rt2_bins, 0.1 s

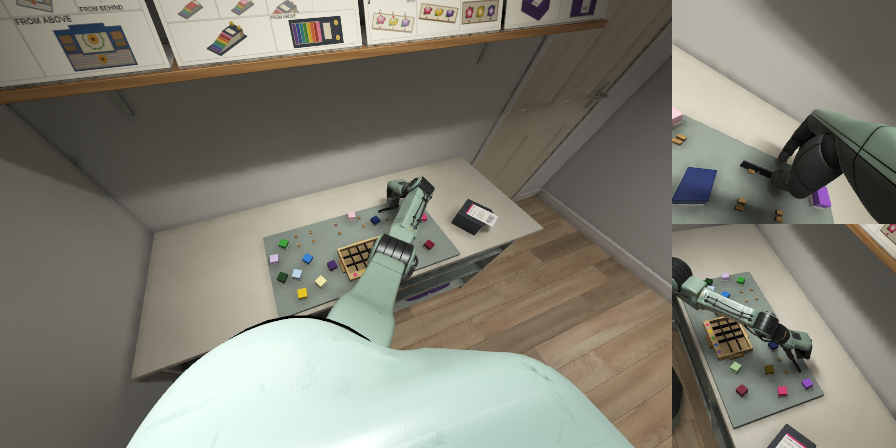R 608 -585 69, 10 -4 -99, 94 -32 10, 6, tips 19 38 149, 21 74 150, 8 53 89, -13 48 80. Base. Camera 96 -35 826, 54 -28 -79, -46 -89 0

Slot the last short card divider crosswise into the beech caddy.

0 128 128 123 128 128 128 242 128 128 128 128 128 128 128 128 128 128 128 128 128 128 128
